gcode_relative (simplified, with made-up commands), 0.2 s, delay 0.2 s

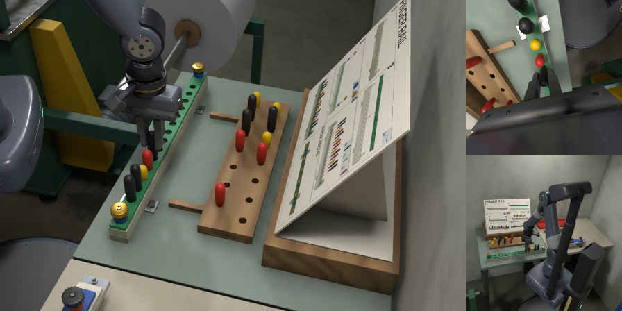R 389 -37 88, 0 0 -100, -92 40 0, 18. Base. Camera 389 -804 745, 15 72 -67, 99 -16 4

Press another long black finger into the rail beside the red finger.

G91 G1 X-0.4 Y0.1 Z-7.0 A0.0 B0.0 C0.0 S8.4
